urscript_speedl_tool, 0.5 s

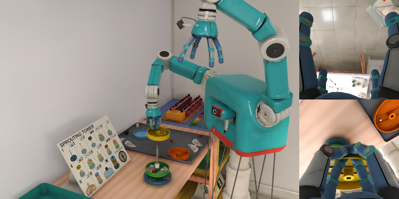R 13 698 1601, 4 100 -1, 92 -5 -39, 0, tips 0 -6 121, 7 0 123, 0 7 122, -7 0 122. L 167 200 1017, -9 100 -3, -28 0 96, 126, tips 0 73 123, 73 0 123, 0 -73 123, -73 0 123. Base. Camera 916, -1 31 95, 100 2 0

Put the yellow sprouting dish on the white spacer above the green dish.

speedl(in_tool([-0.160, 0.023, -0.041, -0.04, -0.02, -0.71]), a=5) # right
rq_move(254) # right
set_thumb([0.000, 0.000, 0.000]) # right
set_index([0.000, 0.000, 0.000]) # right
set_middle([0.000, 0.000, 0.000]) # right
set_ring([0.000, 0.000, 0.000]) # right
speedl(in_tool([0.000, 0.000, 0.000, 0.00, 0.00, 0.00]), a=5) # left
rq_move(0) # left
set_thumb([0.000, 0.000, 0.000]) # left
set_index([0.000, 0.000, 0.000]) # left
set_middle([0.000, 0.000, 0.000]) # left
set_ring([0.000, 0.000, 0.000]) # left
set_base([0.000, 0.000, 0.000])
